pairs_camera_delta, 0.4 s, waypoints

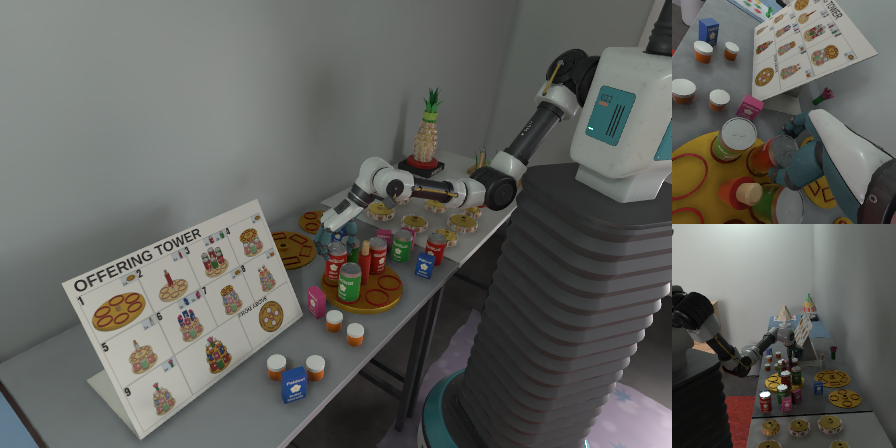R 2 70 1097, -5 87 50, -91 16 -38, 46, tips 15 16 124, 24 77 125, 6 77 125, -10 42 56, -22 42 51. Base. Camera 721, 6 -86 -50

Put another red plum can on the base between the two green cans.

position x=-1 y=+0 z=+1 rotation rx=-0.1 ry=+0.0 rz=+0.1 grip=-14 thumb thumb_x=+1 thumb_y=+21 thumb_z=-4 index index_x=-1 index_y=-11 index_z=-2 middle middle_x=+0 middle_y=-11 middle_z=-3 ring ring_x=+0 ring_y=-1 ring_z=+1 little little_x=+0 little_y=+0 little_z=+0 | base forward=+0 left=+0 turn_left=+0.0
